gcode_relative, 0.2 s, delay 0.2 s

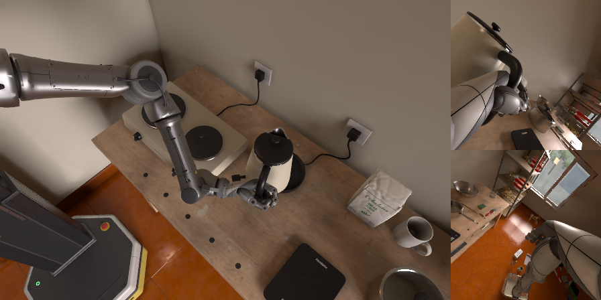R 673 57 1481, 0 0 -100, 100 0 0, 104, tips 9 -10 133, 25 112 135, 7 113 135, -11 113 131. L 615 615 981, 98 -13 -14, -16 -96 -23, 0, tips 24 -67 104, 25 -65 117, 6 -44 68, -11 -40 64. Camera 723 327 1790, -37 37 -85, 73 69 -1

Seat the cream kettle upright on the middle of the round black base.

T2 G91 G1 X13.8 Y31.4 Z-5.1 A-0.2 B-0.2 C4.0 S0.0
T2 M100 (thumb) -0.1 0.6 0.7
